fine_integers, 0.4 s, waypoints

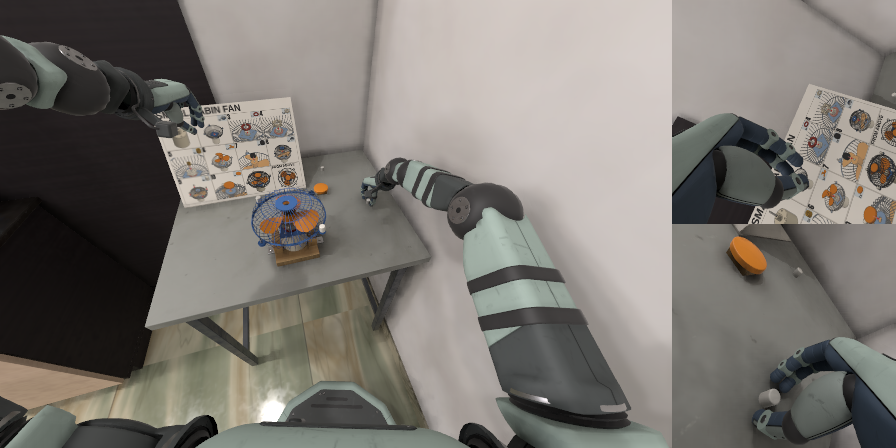R 712 -97 16, -1 1 -100, 91 40 0, 28, tips 13 19 105, 20 60 105, 5 60 105, -9 34 56. L 577 300 333, 41 9 -91, -90 22 -39, 5, tips 13 -31 105, 20 -49 106, 5 -48 106, -8 -34 55. Base. Camera 134 3 542, 66 1 -75, 2 -100 0
71179,-9750,1635,-17068,-26192,-83,2822,1267,1884,10472,1955,5962,10550,514,5970,10542,-863,3380,5575,57710,30005,33331,-17343,21228,-2805,537,1294,-3054,10464,1997,-4854,10559,521,-4847,10553,-830,-3415,5514,0,0,0

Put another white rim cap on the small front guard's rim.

71087,-9769,1448,-17089,-26234,-151,2354,1267,2284,10472,1955,5562,10550,514,5570,10542,-783,3379,5530,57706,29955,33307,-17342,21225,-2810,560,1289,-3064,10457,1942,-4829,10532,513,-4839,10543,-832,-3409,5362,16,36,3
